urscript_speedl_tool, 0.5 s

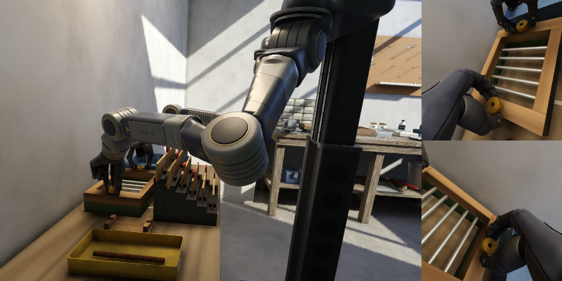R -244 290 818, 0 100 0, -100 0 7, 32, tips 16 24 125, 24 71 125, 7 71 126, -10 41 59, -22 41 54. L -262 292 617, 0 100 -1, 66 -1 -75, 32, tips 15 -23 124, 24 -71 125, 6 -70 125, -10 -40 60, -22 -40 53. Base. Camera 369, 1 21 98, 100 -7 0

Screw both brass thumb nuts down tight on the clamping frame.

speedl(in_tool([0.000, 0.000, 0.000, 0.01, -0.01, -1.81]), a=5) # right
rq_move(167) # right
set_thumb([-0.002, -0.002, 0.000]) # right
set_index([0.000, 0.000, 0.000]) # right
set_middle([0.000, 0.000, 0.000]) # right
set_ring([0.000, 0.000, 0.007]) # right
set_little([-0.001, 0.000, 0.005]) # right
speedl(in_tool([0.001, -0.001, -0.001, 0.01, 0.01, -1.81]), a=5) # left
rq_move(169) # left
set_thumb([0.000, 0.000, 0.000]) # left
set_index([0.000, 0.000, 0.000]) # left
set_middle([0.002, 0.000, 0.000]) # left
set_ring([0.000, 0.000, 0.005]) # left
set_little([-0.001, 0.000, 0.005]) # left
set_base([0.000, 0.000, 0.000])
